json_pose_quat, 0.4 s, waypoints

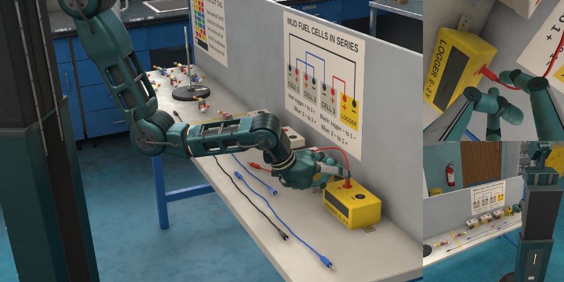R 619 59 92, 80 47 -37, 33 18 93, 28, tips 0 30 106, 16 9 152, -16 9 152. Base. Camera 603 -1206 743, -20 89 -40, 98 19 -7
{"arm": {"position": [0.619, 0.059, 0.092], "rotation": [0.276, 0.417, 0.717, 0.486], "gripper": 0.028, "thumb": [0.000, 0.030, 0.106], "index": [0.016, 0.009, 0.152], "middle": [-0.016, 0.009, 0.152]}, "base": [0.000, 0.000, 0.000]}

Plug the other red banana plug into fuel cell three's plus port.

{"arm": {"position": [0.561, 0.073, 0.099], "rotation": [0.207, 0.538, 0.676, 0.459], "gripper": 0.027}}
